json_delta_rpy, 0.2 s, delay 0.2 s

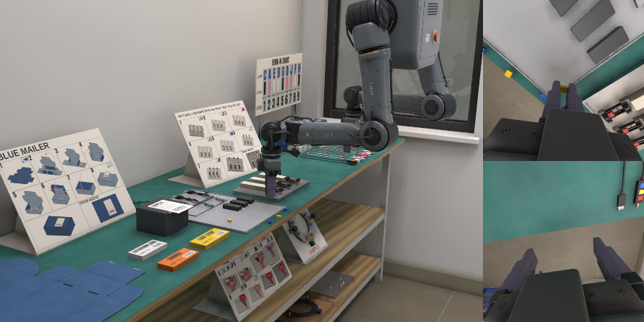R 250 -300 911, 0 0 -100, 0 -100 0, 94. L 335 255 855, 0 0 -100, 62 -78 0, 13. Base. Camera -551 2058 1476, 47 -85 -25, -87 -49 1

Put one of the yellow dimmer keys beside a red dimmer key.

{"left": {"position": {"x": 6.7, "y": -49.6, "z": -0.1}, "rotation": {"roll": -0.1, "pitch": -0.3, "yaw": -7.1}, "grip": 0.09}}
